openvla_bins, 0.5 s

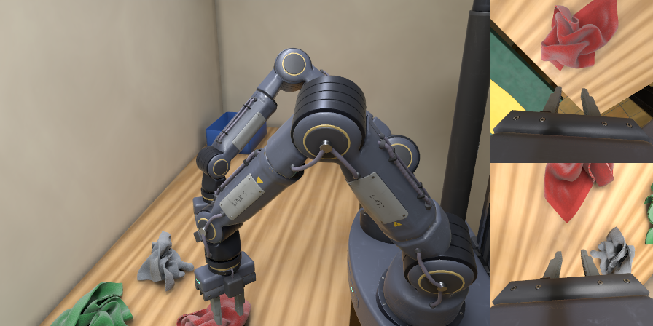R -76 203 1181, 1 92 40, -98 9 -18, 36. L -33 306 894, 5 91 42, 87 -25 42, 38. Base. Camera 809, -5 -91 -41

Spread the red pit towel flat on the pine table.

142 164 110 123 61 103 84 130 137 136 128 147 138 88 128 128 128
